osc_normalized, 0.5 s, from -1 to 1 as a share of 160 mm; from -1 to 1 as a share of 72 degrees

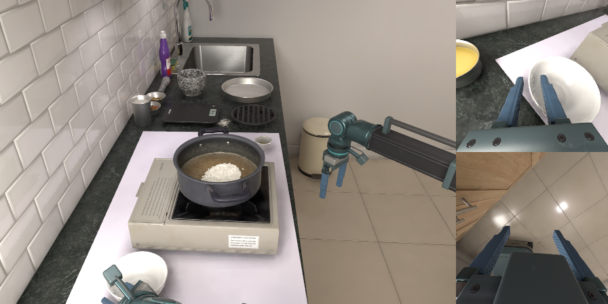R 794 -170 846, 0 0 -100, 0 -100 0, 80. L 806 578 953, 83 -2 -55, 15 -95 26, 31. Camera 278 733 1612, 63 -56 -53, -66 -75 0

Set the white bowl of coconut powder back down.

[0.000, 0.000, 0.000, 0.000, 0.000, 0.000, -1.00, -0.002, 0.002, 0.067, 0.000, -0.040, 0.000, 0.10]
